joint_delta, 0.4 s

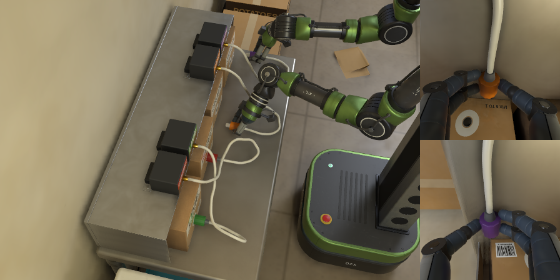R joints -6 0 87 -43 -71 -73, 556 -245 762, 39 4 -92, -9 100 0, 22, tips 0 -20 144, 12 20 146, -12 20 146. L joints -25 9 77 -45 -85 -57, 566 106 761, 38 -2 -92, 6 100 0, 23, tips 0 19 144, 12 -21 146, -12 -21 146. Torso joints 651. Base. Camera 465 1001 2000, 12 -55 -83, -98 -21 0

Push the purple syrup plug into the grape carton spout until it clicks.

R562476569651488425485t500528486i500475490m500474489 L549465581532503447485t500472486i500525489m500523490 B500500500
